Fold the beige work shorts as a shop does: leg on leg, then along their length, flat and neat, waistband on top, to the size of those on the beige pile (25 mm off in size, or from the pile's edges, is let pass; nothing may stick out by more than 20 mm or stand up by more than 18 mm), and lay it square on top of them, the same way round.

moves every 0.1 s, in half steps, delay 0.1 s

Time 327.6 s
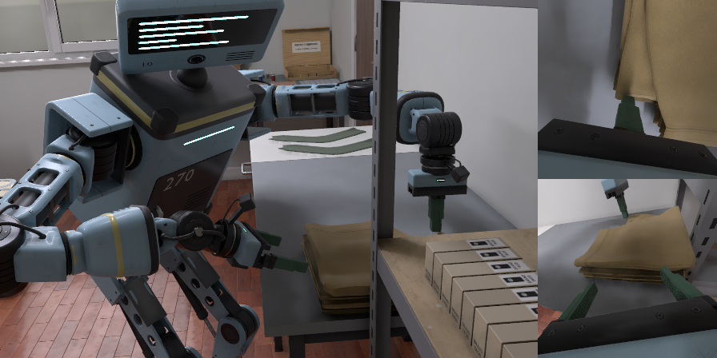C520 R506619473582546535539500408109e392585421 L584622503500600491400500499000e560565581

L502470476487498500500e500492500
L502474466484498499500e500500493
L502476456483498498500e496498488
L503480448480496497500e495502484
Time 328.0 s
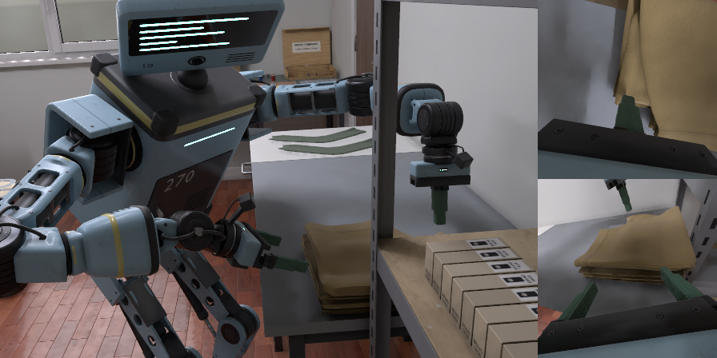C520 R506619473582546535539500408109e392585421 L585616497501598481400500497000e560563580

L502486436478496497500e493506478
L503492428476496495500e490506470
L506490422475496494500
L505496424476496495500
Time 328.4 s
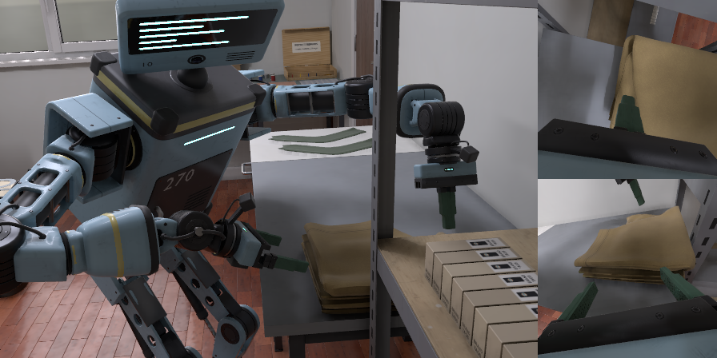C520 R506619473582546535539500408109e392585421 L586613483504594465400502494000e558563575

L506504428480496497500
L507502430482496496500
L505502441484496495500
L504504452485496496500
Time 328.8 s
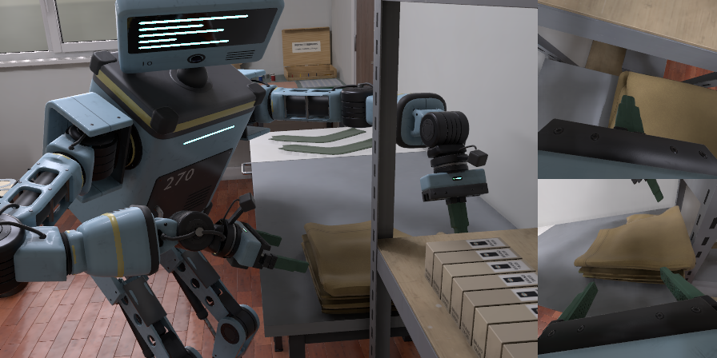C520 R506619473582546535539501408109e392585421 L587613467508588452400504491000e554567566

L505506461489496498500
L503510468494498499500
L503510475494500499500
L502510483
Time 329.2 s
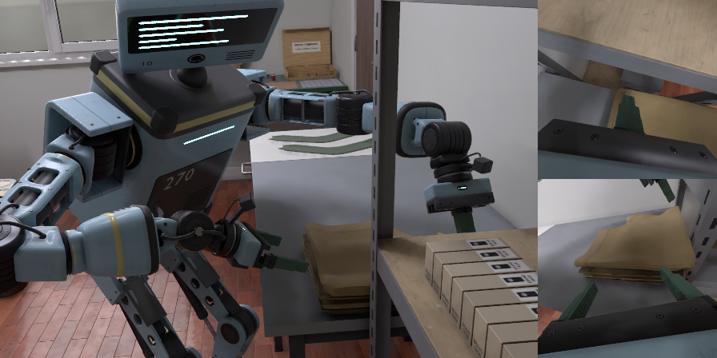C520 R506619473582546535539500408109e392585421 L588615459509584446401504489000e550569559

L502508493
hold
L502500499
hold
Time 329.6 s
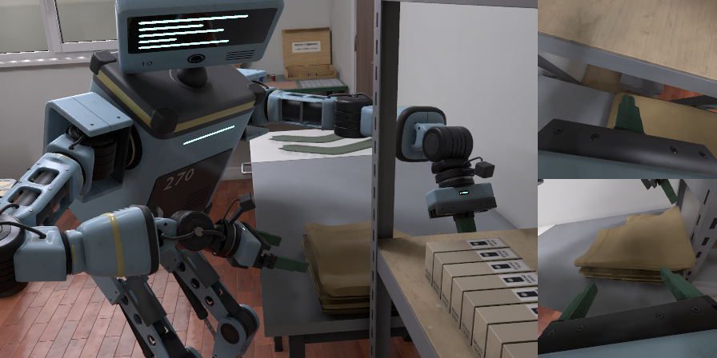C520 R506619473582546535539500408109e392585421 L588616457509583445401504489000e549571557

hold
L502506499
L502510496
L501514494
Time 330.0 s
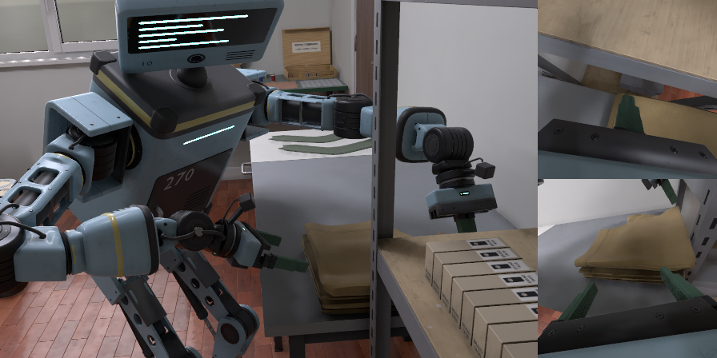C520 R506619473582546535539500408109e392584421 L588616457510583445401504489000e548571556

L502516493
L502520496
L500520497
L502522499
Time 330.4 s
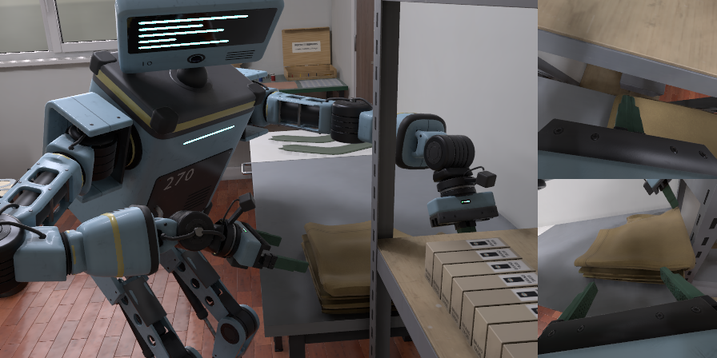C520 R506619473582546535539500408109e392585421 L589620456509583445401504489000e547573554

L500522500
L500520500
L500518500
L499518498
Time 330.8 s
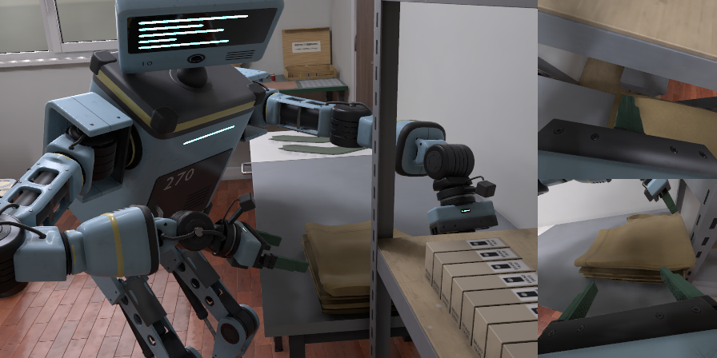C520 R506619473582546535539500408109e392585421 L589625456510583445401504489000e546575553

L500514500
L500512500500500500500
hold
hold
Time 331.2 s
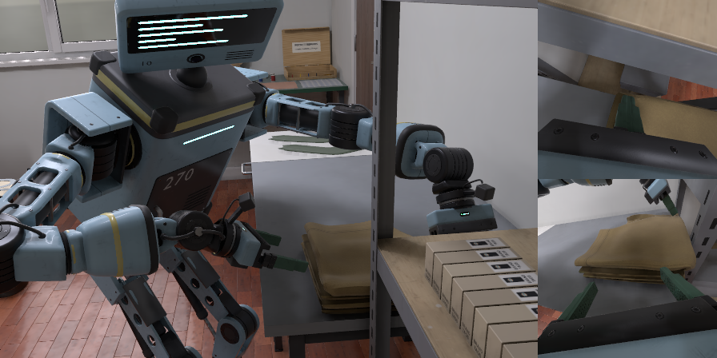C520 R506619473582546535539500408109e392584421 L589626456510583445401504489000e546577553

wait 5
L501502502
L501492502
L500482500
L497474500500500500514
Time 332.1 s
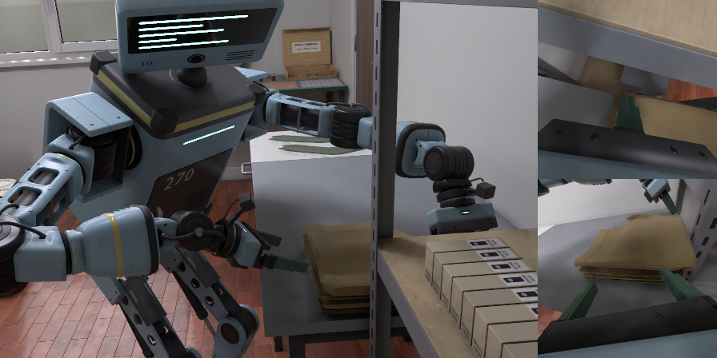C520 R506619473582546535539501408109e392585421 L589625456509583445401504489000e546576553

L493470500500500500508
L488468501500500500512e512476513
L478470501
L468476501500500500511
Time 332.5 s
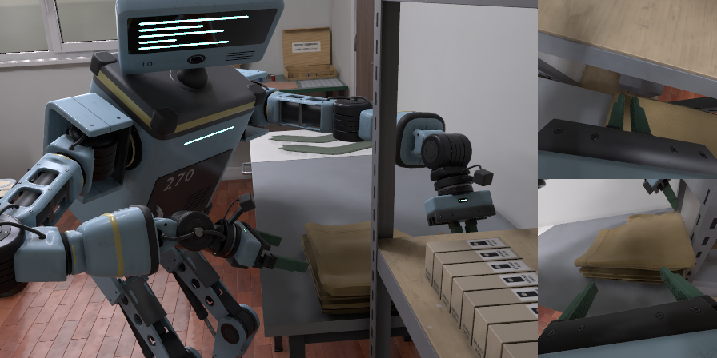C520 R506619473582546535539501408109e392585421 L587618456510583445401504489014e548572555

L463484501
L463492501500502503507
L464498499501504504500
L464498499501502504507
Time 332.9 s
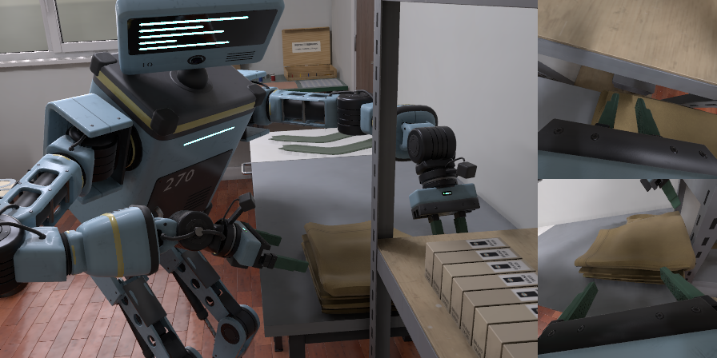C520 R506619473582546535539500408109e392585421 L579615456508583445401503490030e551570560

L465498497500502503500
L468498497500502503504
L472500499500502503500
L477500500500502503500
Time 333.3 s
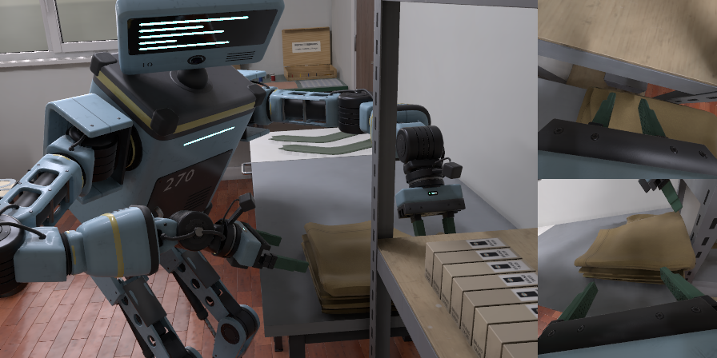C520 R506619473582546535539500408109e392585421 L572615456506583445400501491041e552569561

L487500500
hold
hold
R498500497 L494518495
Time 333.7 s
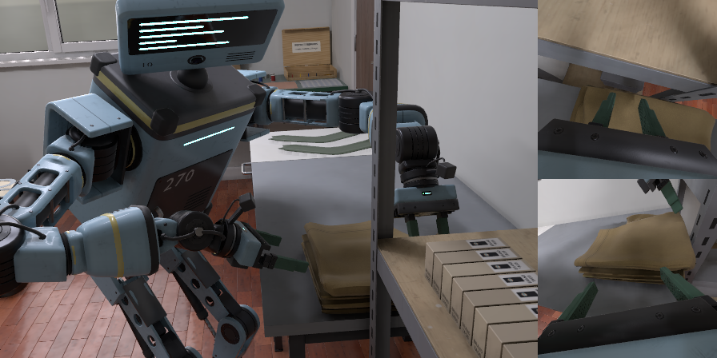C520 R506619473582546535539500408109e392585421 L569615456505583444400500492041e552569562

R494500492499498498500 L487534492
R492500489 L490538493e496512491
R490500487500496500500 L496530498
R489500486 L500526500
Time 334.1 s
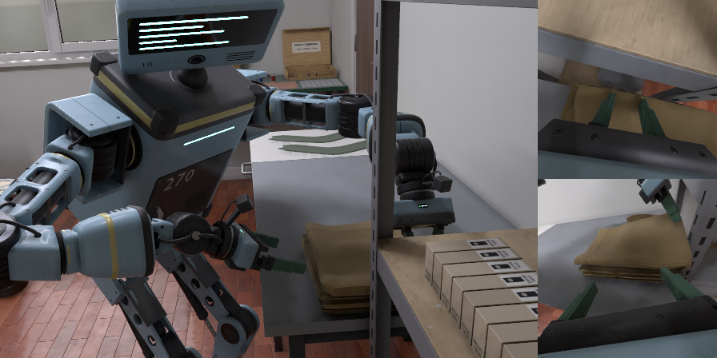C520 R505619471582545536540500408109e391584421 L568621454505583444400500492041e551571561

R487502482500496500500 L500526500
R485502481500496500500 L500520500
R487500480500496500500 L500518500
R487500480500494500500
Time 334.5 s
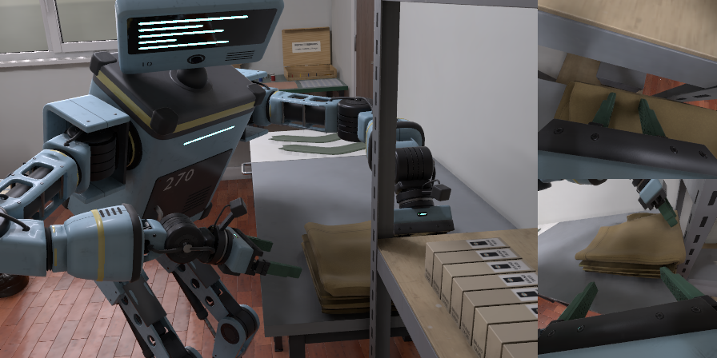C520 R502619468581545538543500410109e387580422 L567625454505583444400500492040e551574561

R486500478 L501514502
R486502478498496501500 L501500502
R485502481498494501500 L500482500
R485500481500494500500 L492470499
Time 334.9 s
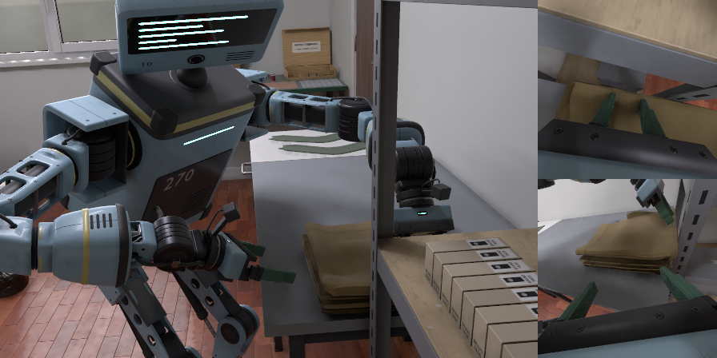C520 R498619463579546541546500411109e383578422 L567624455504583444400500492041e551574561

R485500481500496500500 L479464499
R487500482500496500500 L460472500
R487502482500496500500 L444482499e502474503
R488502484500496500500 L432492496
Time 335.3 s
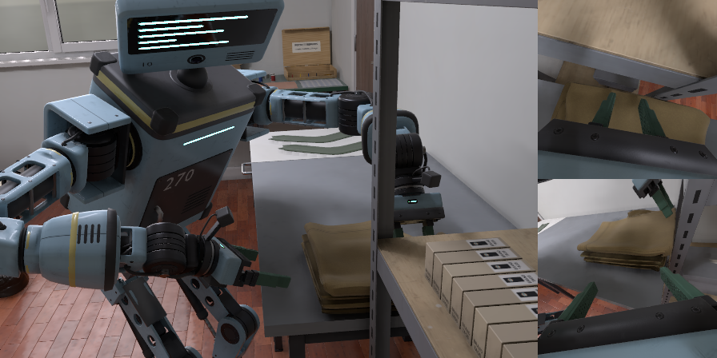C520 R495619460577546544550500413109e379578424 L561618454505583444400500492041e552570561

R490500487500496500500 L428498494
R490500490500496500500 L438510494
R493500490 L454518495
L473526498
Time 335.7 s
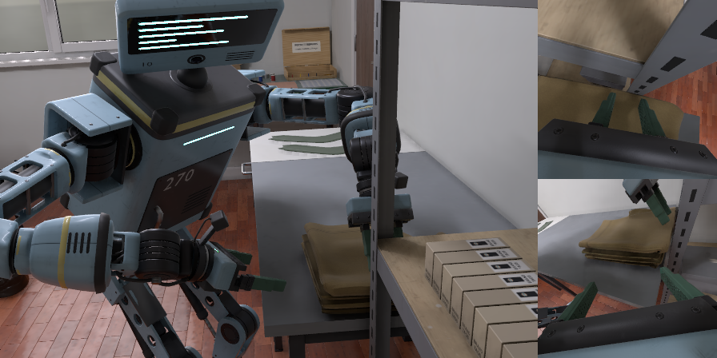C520 R493619457576545547552500415109e377578424 L547618453505583444400500492041e551567561

L489528498
R500500500 L497528500
L500524500
L500520500
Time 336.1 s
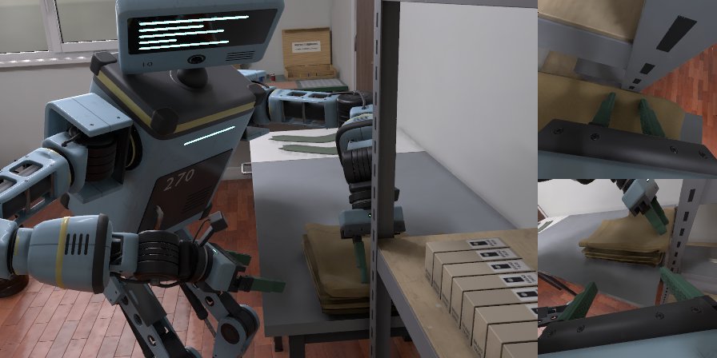C520 R493619456576545547552500415109e376578425 L545624453505583444400500492041e551570560

L500518500
hold
L501512502
L500498500
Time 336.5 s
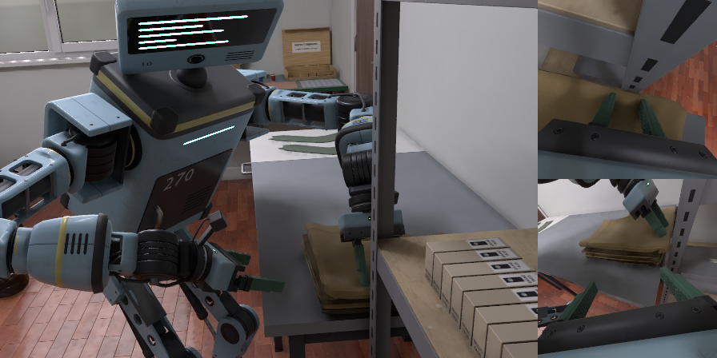C520 R492619457576545547552500415109e376578425 L545625453505582443400500492040e551571560

L500482500503500500493e499482498
L493468500e499474498
L483462500500500500490e499474498
L467470500500500500492
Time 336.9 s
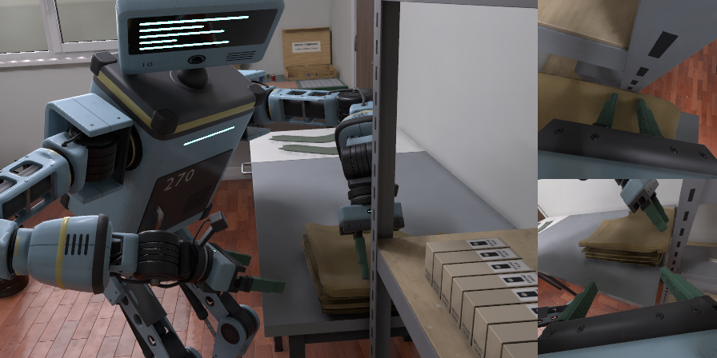C520 R493619456576545547552500415109e376578425 L544620453505583444400500492027e551568560

L454482499500500500489
L445490497
L445500497
L452512496
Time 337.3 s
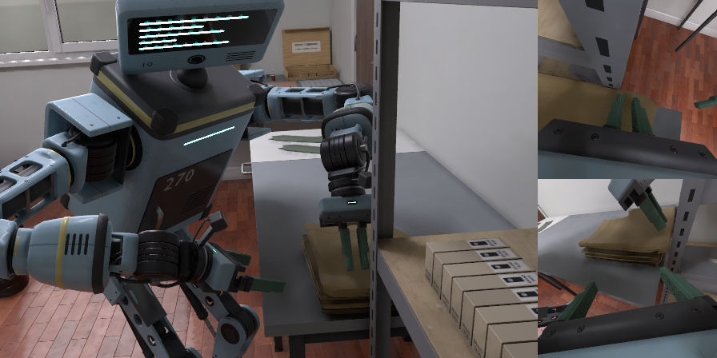C520 R493619456576545547552500415109e376578425 L534617453505583444400500492016e550564558

L464520495
L479526496
L490530500
L497528500e499508498
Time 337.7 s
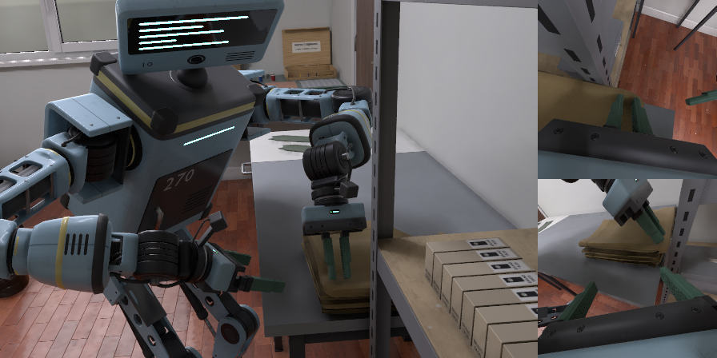C520 R493619456576545547552500415109e376578425 L527621452505583444400500492016e548566555

L500524500
L500520500
L501518502
L501516502
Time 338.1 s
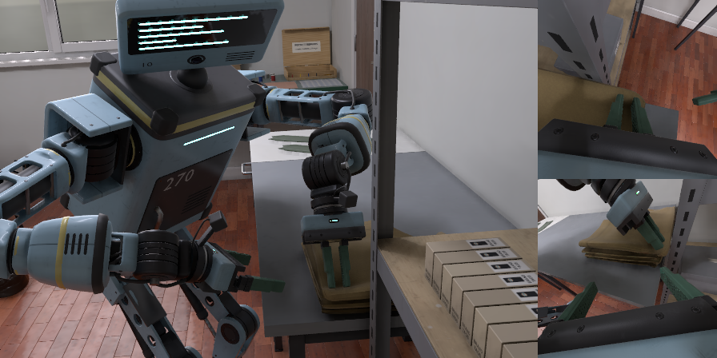C520 R493619457576545547552500415109e376578425 L527625452505582443400500492016e548568555

L501514502
L501500502
L500484503504500502505
L501470504
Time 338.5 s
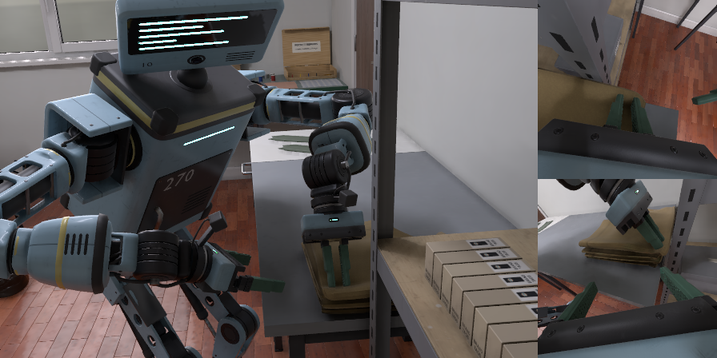C520 R493619456576545547552500415109e376578425 L527624452505583444400500492016e548568555

L503458508500500500510
L508452524
L513452538e521466537
Re502494499 L509470528
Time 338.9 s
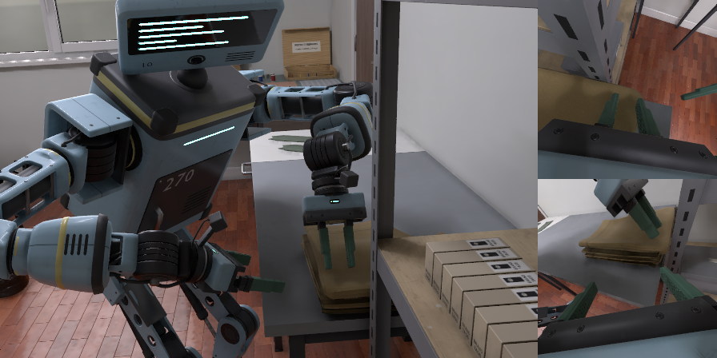C520 R493619456576545547552500415109e376578425 L528615456505583444400500492031e549564558

L503490510
hold
L502502499
hold
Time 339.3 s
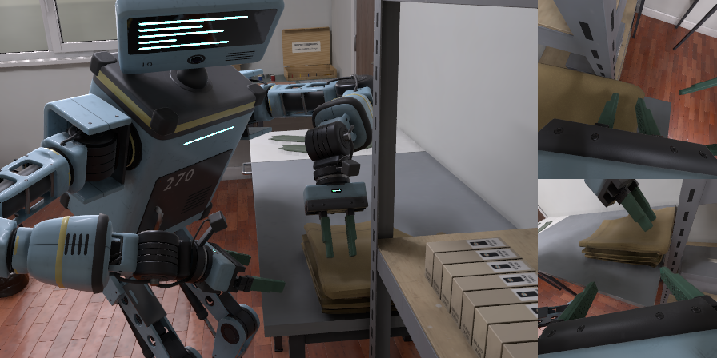C520 R493619456576545547552500415109e376577425 L529613458505583444400500492031e551560561

hold
L504494512500500500503
L510488523497502500507
L513484530
L512484536496502501505
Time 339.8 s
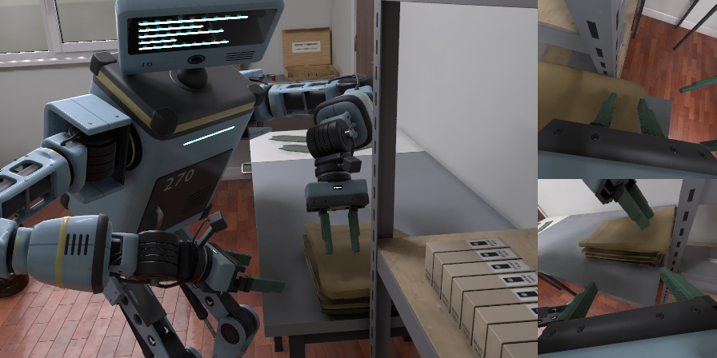C520 R493619456576545547552500415109e376577425 L530611461505582444400500492038e553560564

L515482539494502499500
L518482544494502499506
L520482550494502499500
L521484554494502499507e520492563
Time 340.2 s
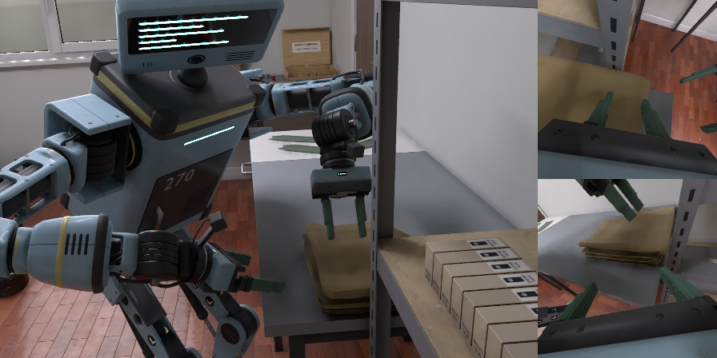C520 R493619456576545547552500415109e376577425 L533607469504580440400500493049e557559574

L522486556493502500500e518492567
L524488557493502500507
L527492562493502500500
L527496562492502499507
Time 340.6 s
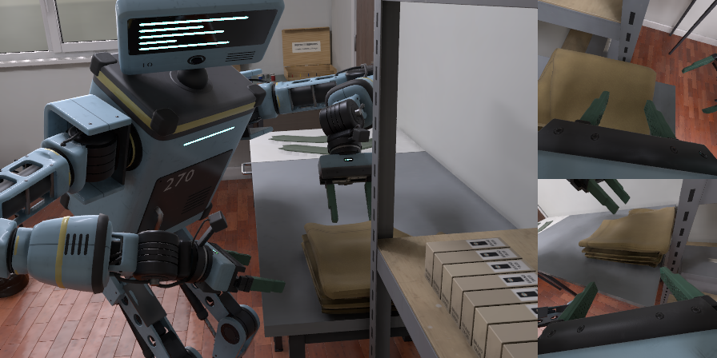C520 R493619456576545547552500415109e376577425 L537604480503577437400500495062e561558589

L530500565490504500500
L531502567488504501507
L532502569487504500500e495516596
L532504569487506500508e489512594
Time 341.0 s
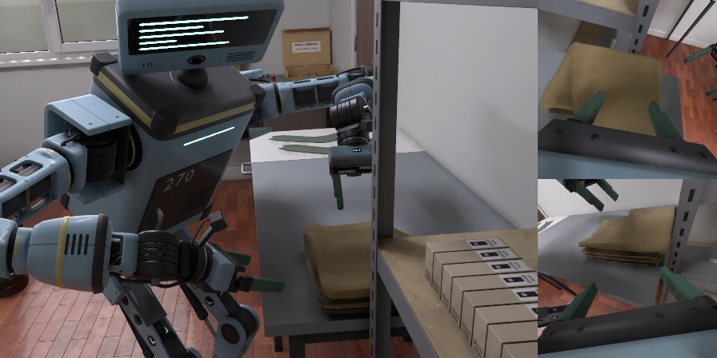C520 R493619456576545547552500415109e376577425 L544604496502572430400500497077e563562608

L535504569488506501500
L535506569490504500506
L534504567489504498500
L531508567487504500506
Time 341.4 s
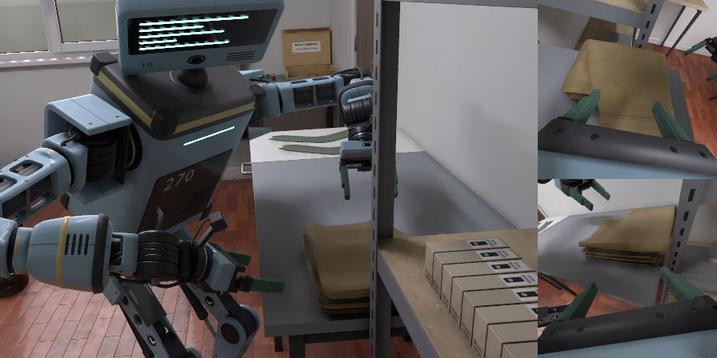C520 R493619456576545547552500415109e376577425 L552604510499565424400500501091e560566629

L530508565488506501500
L528510564488506501504
L528512559488506501500
L526516558490506500503
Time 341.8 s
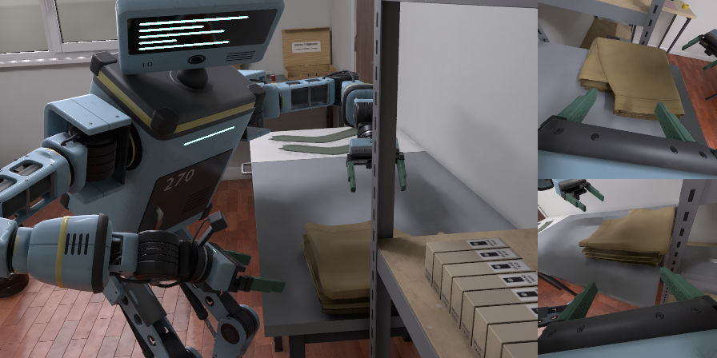C520 R493619456576545547552500415109e376577425 L558606525496558419400500505101e552570646

L524522555492506499500
L521524551492506499503
L519524548491506502500
L518524544491506502500
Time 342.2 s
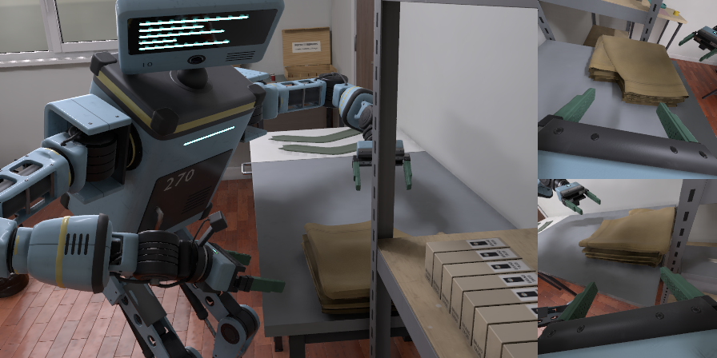C520 R493619456576545547552500415109e376577425 L563611537492552415400500509107e545572656

L515524539493506500500
L513522538494504499504
L511518532494504499500
L509516526
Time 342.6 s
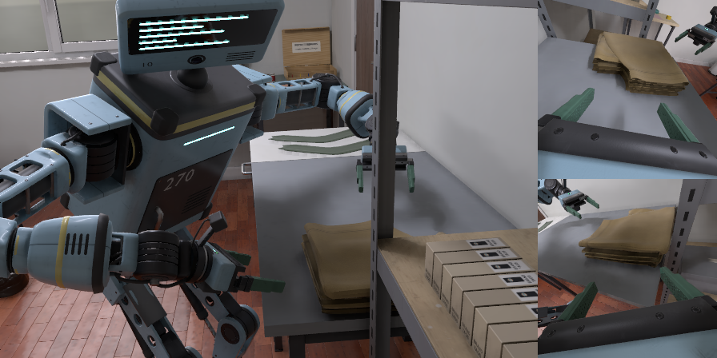C520 R493619456576545547552500415109e376577425 L567616546488547413401500513110e540573662

L505510514
hold
hold
hold
L500500500498500501500
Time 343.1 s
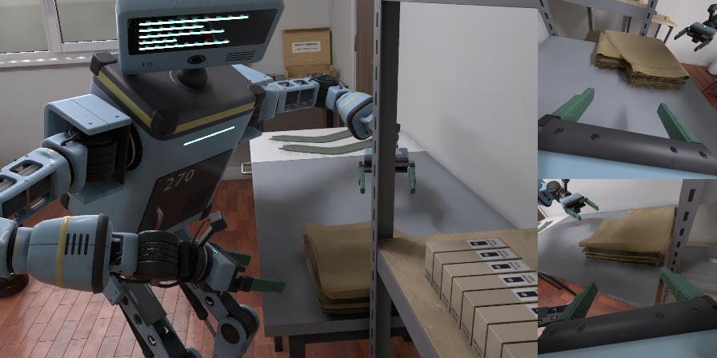C520 R493619456576545547552500415109e376577425 L568618549488546412401500514110e539573663

hold
hold
hold
hold
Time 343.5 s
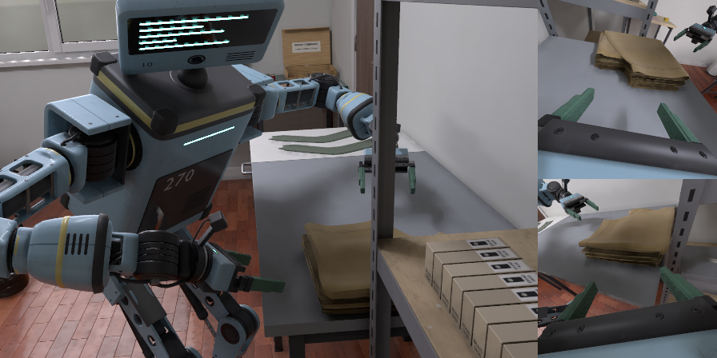C520 R493619456576545547552500415109e376577425 L568618549487545412401500514110e539573663

hold
hold
hold
hold
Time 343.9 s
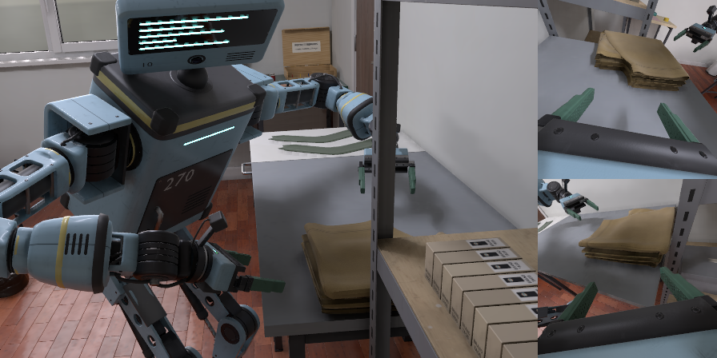C520 R493619456576545547552500415109e376577425 L568618549487545412401500514110e539573663

hold
hold
hold
hold
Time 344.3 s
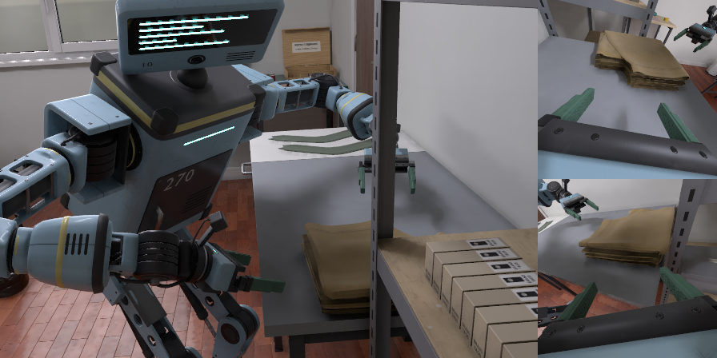C520 R493619456576545547552500415109e376577425 L568618549487545412401500514110e539573663

done
